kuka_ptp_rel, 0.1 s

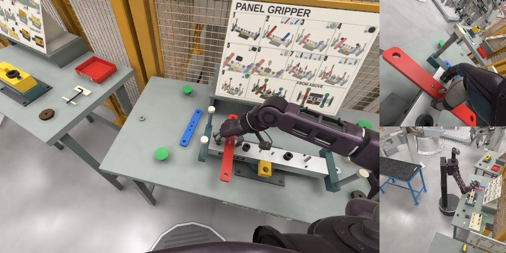R joints 40 65 -59 117 77 -56 -25, 399 -186 77, -1 -10 -99, 38 92 -10, 48, tips 13 10 104, 20 71 105, 5 71 105, -9 34 54, -19 33 47. Torso joints 722. Base. Head -8 55. Camera 121 -13 604, 57 -8 -82, -14 -99 0

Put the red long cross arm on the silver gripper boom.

PTP_REL {A1 1.88, A2 0.89, A3 1.17, A4 1.75, A5 1.75, A6 -2.23, A7 1.16}
GRIP(48.4)
